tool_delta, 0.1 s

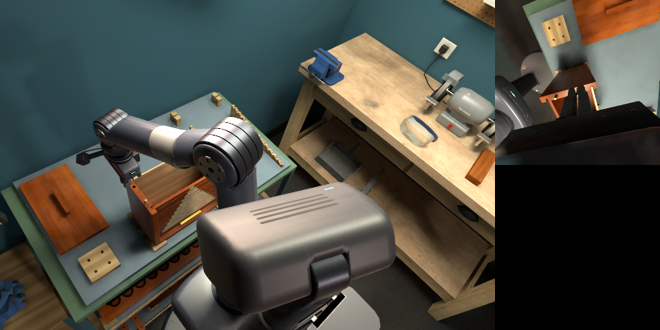R -204 829 517, 0 100 0, -66 0 75, 7. Base. Camera 1146, 14 79 59, 99 -17 0

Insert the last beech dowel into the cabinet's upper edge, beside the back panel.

R487502510500500500493 B500500500
